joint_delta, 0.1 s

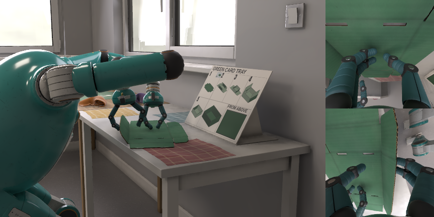R joints 128 44 -76 129 93 -91 -50, 361 -18 51, 12 -4 -99, -95 29 -13, 61, tips 0 -40 138, 12 39 139, -12 39 139. L joints 123 68 -90 104 -61 59 33, 500 74 24, -14 -44 -89, 94 -33 2, 14, tips 0 16 145, 12 -14 145, -12 -15 147. Torso joints 273. Base. Camera -37 -1405 365, 36 92 -17, 93 -36 -1

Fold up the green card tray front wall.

R491518510478515504459497t500500500i500497499m500497499 L487497493502494490497513t500500500i500473507m500500499 B500500500
